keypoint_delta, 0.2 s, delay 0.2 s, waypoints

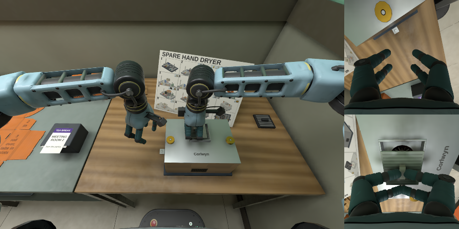R 72 434 276, 0 100 -1, -1 -1 -100, 2, tips 19 -8 107, 19 11 107, -19 4 106, -19 -4 106. L -97 411 255, 0 100 0, -50 -1 -87, 42, tips 18 29 131, 19 -30 131, -19 -29 131, -19 29 131. Base. Camera 1392, 0 78 63, 100 0 0

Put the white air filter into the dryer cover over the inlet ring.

R511503499500500496500500505t500516485i500476475m500479474r500521475 L500500500501500504497500496t500500500i500500500m500499500r500501500 B500500500
